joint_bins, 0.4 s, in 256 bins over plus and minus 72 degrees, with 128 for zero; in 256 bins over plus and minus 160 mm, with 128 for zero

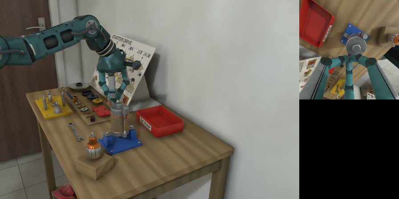R joints -9 20 83 -9 -61 -166, 569 65 160, 5 1 -100, -100 5 -5, 4, tips 0 -10 151, 9 5 151, -8 5 151. Torso joints 835. Base. Camera 187 -659 494, 54 75 -39, 81 -58 2

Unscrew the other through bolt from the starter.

118 138 114 82 99 213 23 128 126 129 130 129 128 126 130 129 128 128 128 128
